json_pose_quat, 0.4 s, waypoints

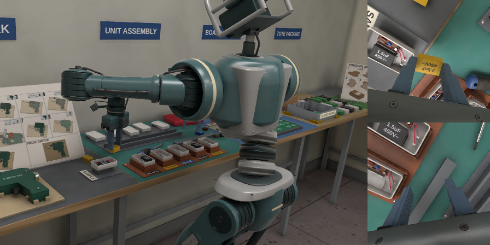R 411 -173 82, 4 17 -98, 70 69 15, 50. L 408 229 84, 1 0 -100, 35 -94 0, 37. Base. Camera -705 987 618, 67 -67 -30, -68 -73 9
{"right": {"position": [0.411, -0.173, 0.082], "rotation": [0.015, -0.381, -0.920, -0.089], "gripper": 0.050}, "left": {"position": [0.408, 0.229, 0.084], "rotation": [0.002, 0.984, 0.178, 0.003], "gripper": 0.037}, "base": [0.000, 0.000, 0.000]}

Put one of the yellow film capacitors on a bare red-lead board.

{"right": {"position": [0.439, -0.229, 0.081], "rotation": [0.016, -0.512, -0.857, -0.055]}, "left": {"position": [0.381, 0.169, 0.085], "rotation": [0.001, 0.994, -0.113, 0.003], "gripper": 0.032}}
